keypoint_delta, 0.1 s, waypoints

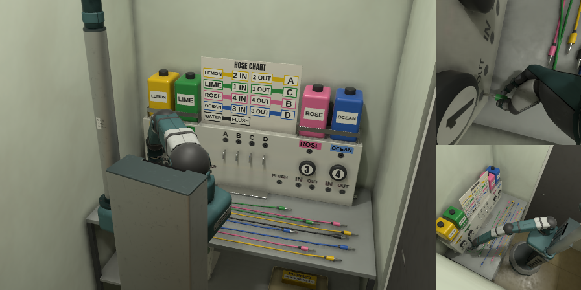R -299 1005 1730, -50 54 68, 47 82 -31, 5, tips 19 28 124, 21 53 126, 6 45 62. Base. Camera 1072, 0 45 89, 100 -1 0

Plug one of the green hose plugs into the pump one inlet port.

R500500503503505499498496502t504517494i498484493m500500500 B501500499
